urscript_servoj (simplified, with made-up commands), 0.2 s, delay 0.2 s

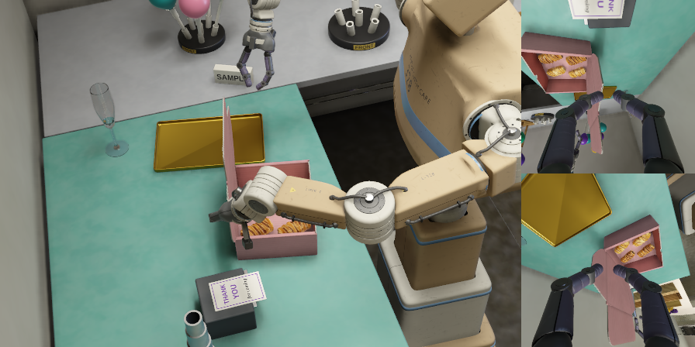R joints 74 71 -73 97 -70 8 -23, 414 -390 290, 25 36 -90, -77 64 4, 15, tips 0 -16 146, 0 15 146. L joints 83 16 -83 55 -58 11 -46, 557 63 302, 21 -57 -80, 98 14 16, 14, tips 0 16 146, 0 -15 147. Torso joints 737. Base. Camera 598 1168 1628, -8 -67 -73, -98 19 -7
right: servoj([1.2993, 1.2428, -1.2702, 1.7004, -1.2292, 0.1396, -0.4090])
right: rq_move(226)
right: set_thumb([0.000, -0.016, 0.146])
right: set_index([0.000, 0.015, 0.146])
left: servoj([1.4468, 0.2747, -1.4467, 0.9624, -1.0123, 0.1843, -0.7944])
left: rq_move(227)
left: set_thumb([0.000, 0.016, 0.146])
left: set_index([0.000, -0.015, 0.147])
set_torso([0.737])
set_base([0.000, 0.000, 0.0000])

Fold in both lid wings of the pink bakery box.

right: servoj([1.3008, 1.2016, -1.2634, 1.5204, -1.1170, 0.2242, -0.7571])
right: set_index([0.000, 0.015, 0.147])
left: servoj([1.4215, 0.2483, -1.4550, 0.9442, -0.9811, 0.1681, -0.7974])
set_base([0.000, 0.000, -0.0004])
